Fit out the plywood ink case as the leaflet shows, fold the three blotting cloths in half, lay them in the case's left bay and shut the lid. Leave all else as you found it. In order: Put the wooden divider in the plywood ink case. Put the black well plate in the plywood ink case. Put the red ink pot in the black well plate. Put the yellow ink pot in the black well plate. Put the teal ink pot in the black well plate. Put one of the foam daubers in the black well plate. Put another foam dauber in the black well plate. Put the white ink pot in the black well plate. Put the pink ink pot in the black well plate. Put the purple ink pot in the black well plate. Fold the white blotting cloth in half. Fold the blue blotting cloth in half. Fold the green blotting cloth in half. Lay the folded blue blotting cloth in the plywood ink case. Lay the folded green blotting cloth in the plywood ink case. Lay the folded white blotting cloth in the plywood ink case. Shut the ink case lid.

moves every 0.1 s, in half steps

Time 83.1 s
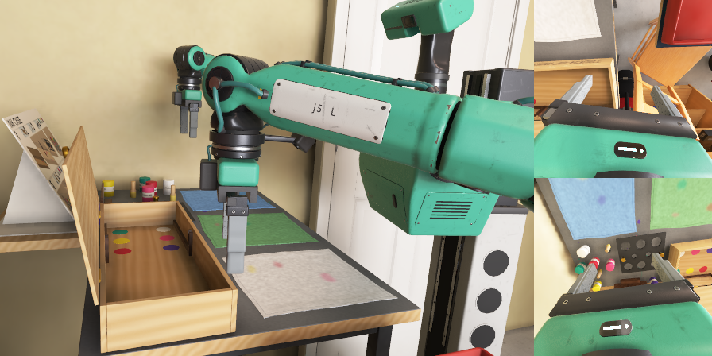C512 R442539558500600500542500409104e505510622 L490559383501600500514500401110e570517339

R468518487500472500500
R463520484501468502495
R462520485501468502500
R462518485500468500495
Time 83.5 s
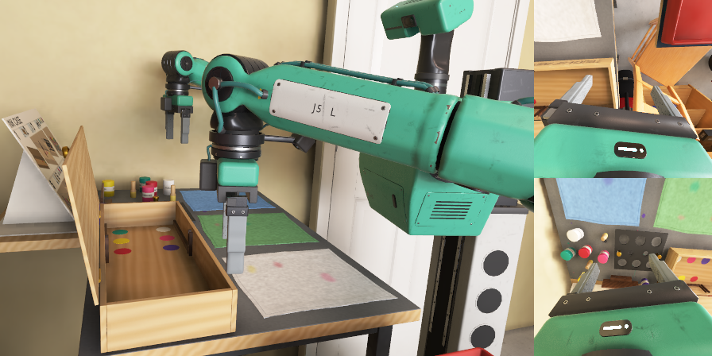C512 R435544554500600500561500421093e501512617 L490559383501600500514500401110e570517339

R462520485500468500500
R463522483501468502494
R463520484501468502500
R462518485501468502495e478502463
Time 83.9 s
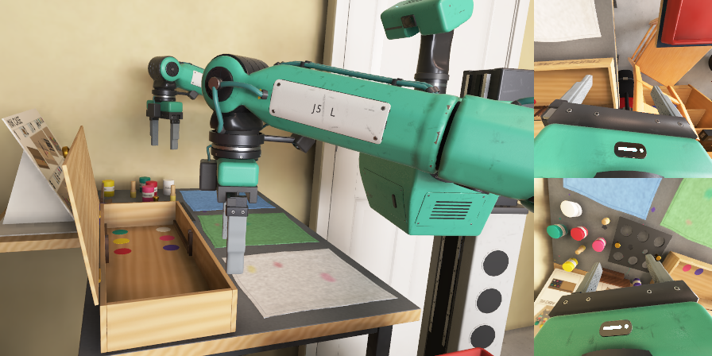C512 R426548551500600500578500437082e496513610 L490559383501600500514500401110e570517339

R462520485498468501500e477502461
R462520485498468501495
R463520484501468502500
R463520484501468502494
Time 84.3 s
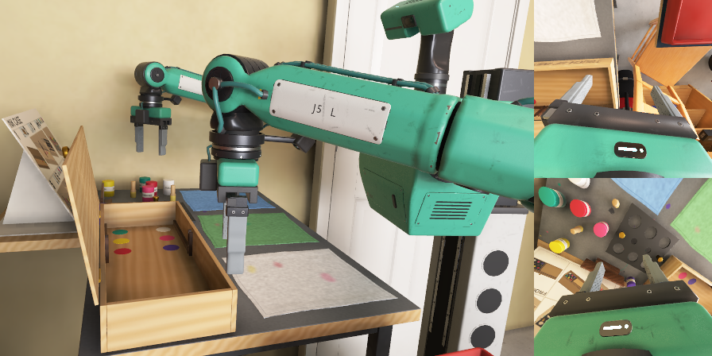C512 R418553547500600500591500458072e492514603 L490559383501600500514500401110e571517339

R462520485501468502500
R462520485500468500495
R462520485500468500500
R462520485501468502495
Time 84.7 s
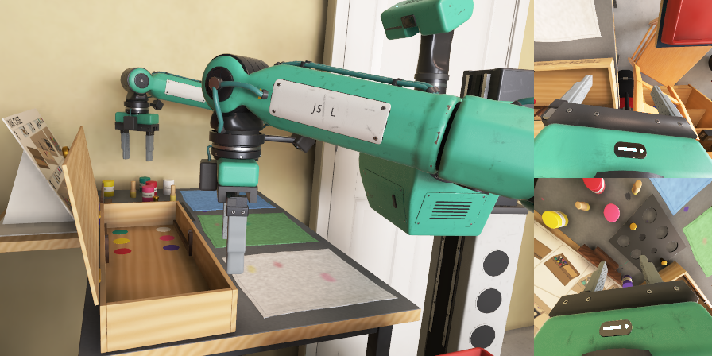C512 R409558544501600500598499480061e488516593 L490559383501600500514500401110e571517339

R462520485499468503500
R463520484499466503494
R463520484500466500500
R462520485500468500495
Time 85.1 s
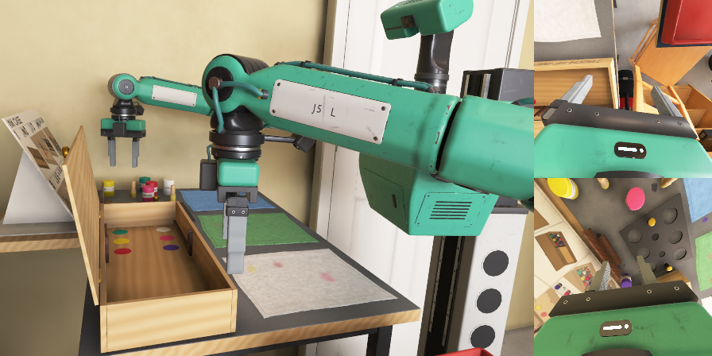C512 R401562540500600500600500505050e484518582 L490559383501600500514500401110e571517339

R462520485501468502500
R462518485501470502497
R468516487501472502500
R475514489501478502500
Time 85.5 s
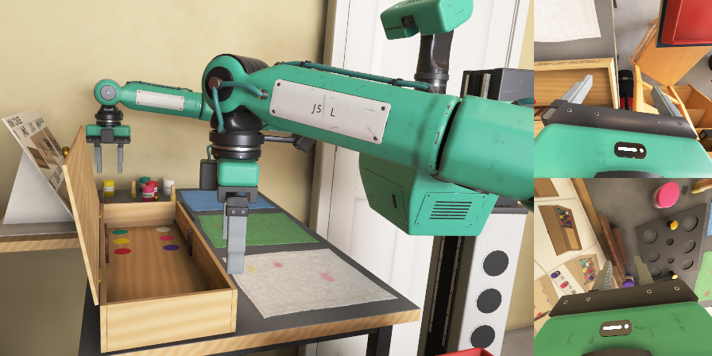C512 R392566536501600500596499527042e481519565 L490559383501600500514500401110e571517339

R484510495501484502500
R494506496501488502500e506500395
Re506500433
R507498502501498502497
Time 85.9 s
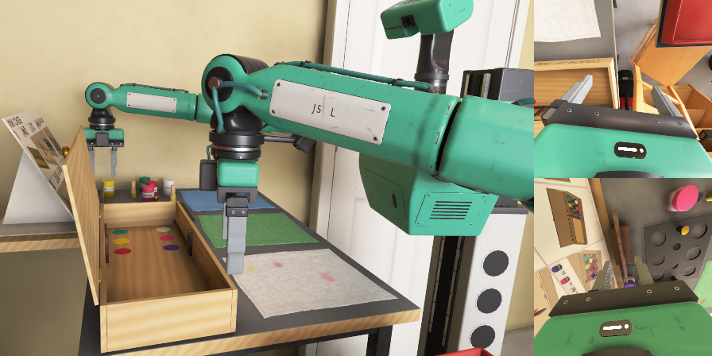C512 R389568535500600500593500535042e482519546 L490559382501600500514500401110e571517339

R508498506500500500497
hold
hold
hold
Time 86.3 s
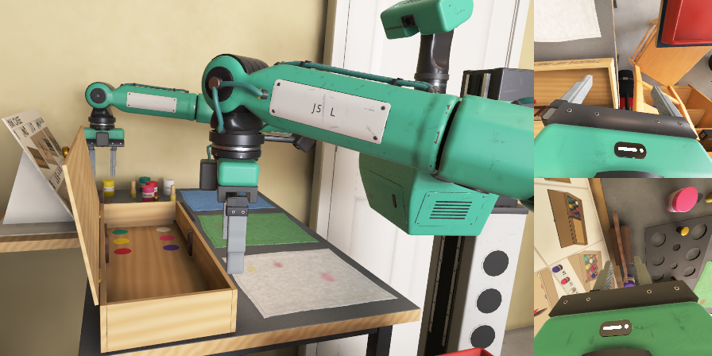C512 R389568535500600500593500536039e482519546 L490559383501600500514500401110e571517339

hold
hold
hold
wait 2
R508506504e497510516
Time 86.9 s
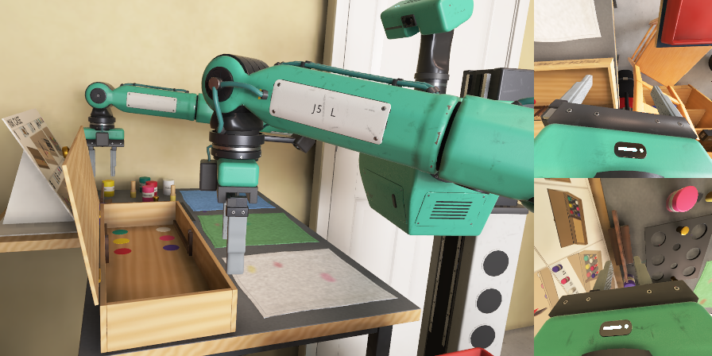C512 R389568535500600500593500536039e482519546 L490559383501600500514500401110e571517339

R508516504500502500497e497516524
R506528504e499520504
R506534504500500500497e497522499
R506542500500500500500e500524487
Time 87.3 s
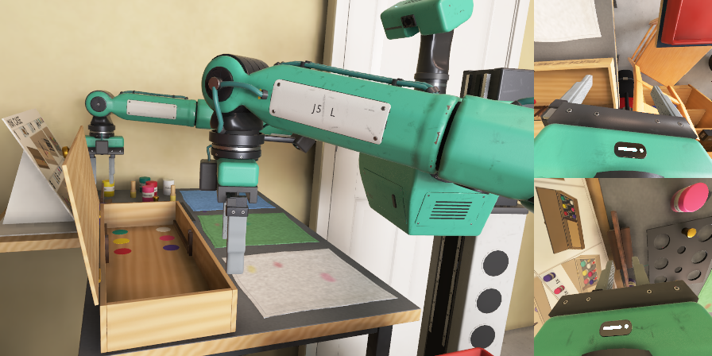C512 R389575535500600500594500535033e482522549 L490559383501600500514500401110e571517339

R509544503500502500500e499526515
R509540501e498526507
R506532506498502501497e503516470
R507526502e503514470
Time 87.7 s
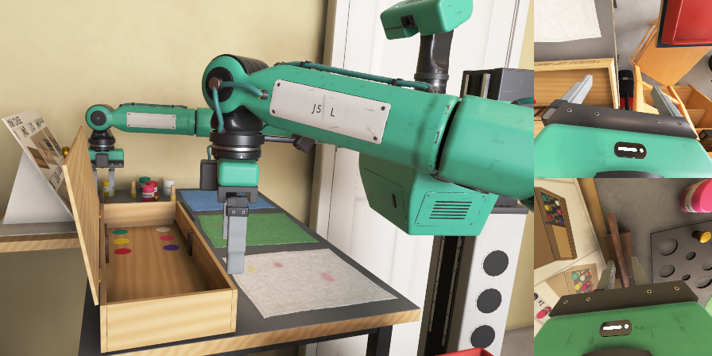C512 R388583536500600499594500533030e482527548 L490559383501600500514500401110e571517339

R508512499e499512511
R510506505e498512526
R510502505e499506509
Re500504500
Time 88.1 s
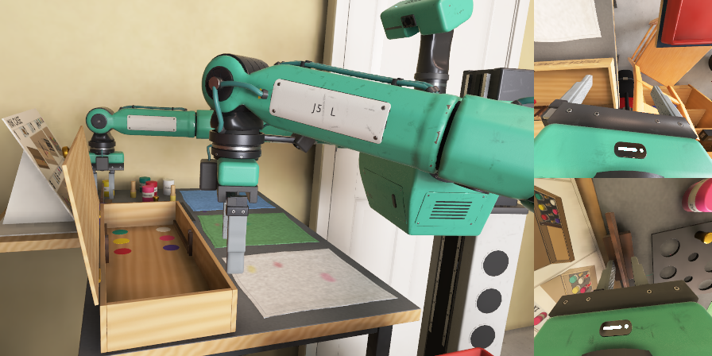C512 R389585536500600500594500533030e481528550 L490559383501600500514500401110e571517339

hold
hold
R508498504500500500470
hold
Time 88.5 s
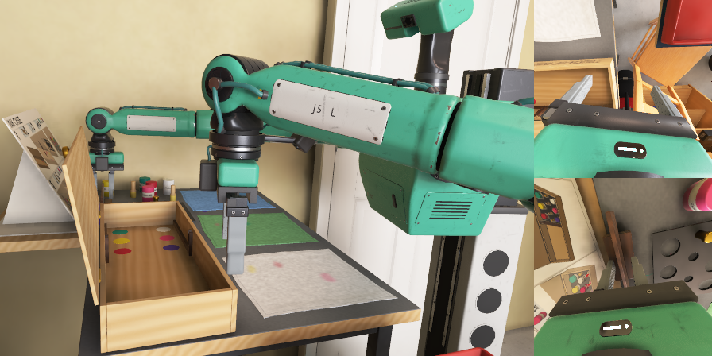C512 R389585535500600500594500533020e481528550 L490559383501600500514500401110e571517339

hold
R509498503
hold
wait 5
R509486503e501494485
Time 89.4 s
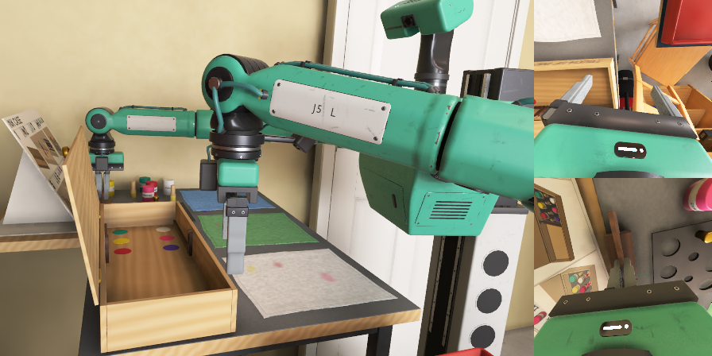C512 R389585535500600500594500534005e481528549 L490559383501600500514500401110e571517339

R509472503e503486478
R511460501e498490532
R513456502
R520450510
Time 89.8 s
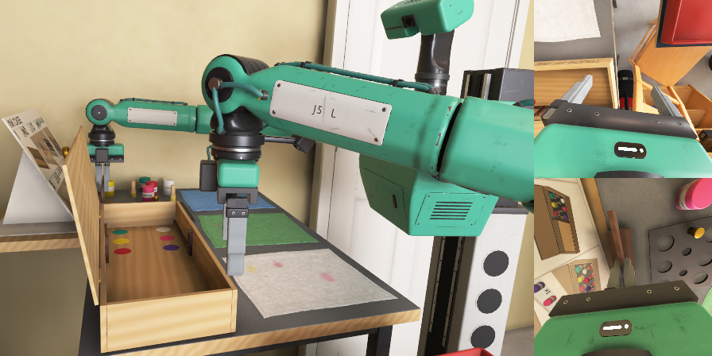C512 R389578535500600500594500533005e481525554 L490559382501600500514500401110e571517339

R527434506
R532430502
R535438499e505478547
R537454492500508500500e505480541
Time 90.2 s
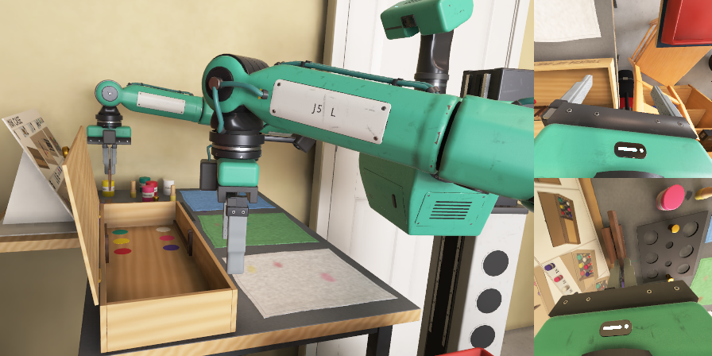C512 R394565536500600500594500534005e482522569 L490559383501600500514500401110e571517339

R540466487500522500500
R544476480499532498500
R548484474499534498500
R549490469500534500500
